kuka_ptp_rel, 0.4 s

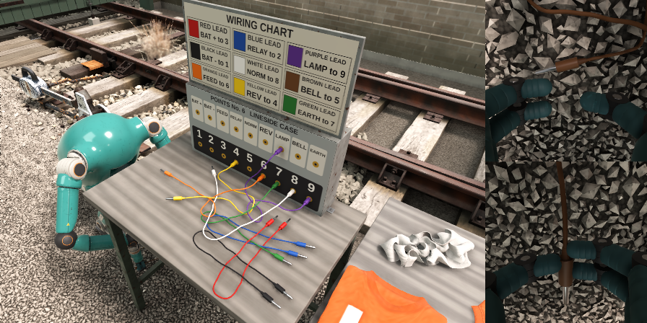R joints 63 51 -59 98 37 -69 78, 429 -193 98, 0 -1 -100, 97 -23 1, 5, tips 0 -12 127, 12 8 130, -12 11 131. L joints 70 25 -71 83 -152 73 6, 372 21 57, -1 1 -100, 32 -95 -2, 25, tips 0 21 129, 12 -20 130, -12 -20 131. Torso joints 15. Base. Camera 1529 -747 1705, -47 64 -62, 80 60 1

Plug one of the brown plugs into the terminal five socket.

R: GRIP(0.0)
L: PTP_REL {A1 5.82, A2 0.14, A3 -8.45, A4 -4.10, A5 4.69, A6 -5.66, A7 -23.35}
L: GRIP(25.0)
